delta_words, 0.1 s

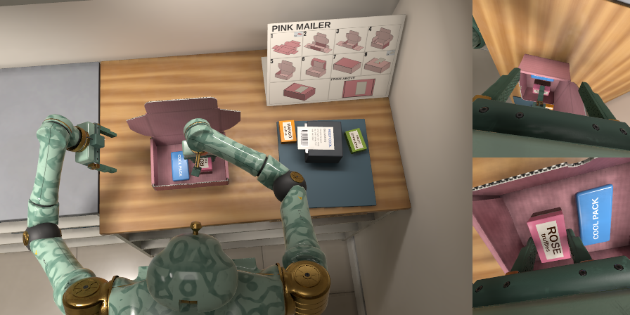R -96 1410 459, 0 100 0, -100 0 -10, 49. L -360 1296 441, 46 89 4, -8 0 100, 100. Base. Camera 2306, 1 95 31, 100 -1 0

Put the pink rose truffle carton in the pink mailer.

R down 2 near 1 tipaway 0 close 5 L right 0
